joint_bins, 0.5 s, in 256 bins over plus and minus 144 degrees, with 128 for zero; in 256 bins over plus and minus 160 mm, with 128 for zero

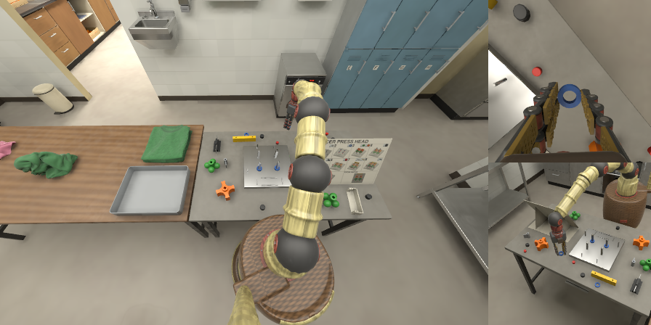R joints 33 54 15 47 0 64 -63, 706 -435 941, 0 0 -100, 50 -86 0, 33. Torso joints 262. Base. Camera 47 158 1741, 51 -20 -84, -37 -93 0

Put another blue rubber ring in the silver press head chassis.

126 110 138 148 128 117 130 47 128 128 128 128
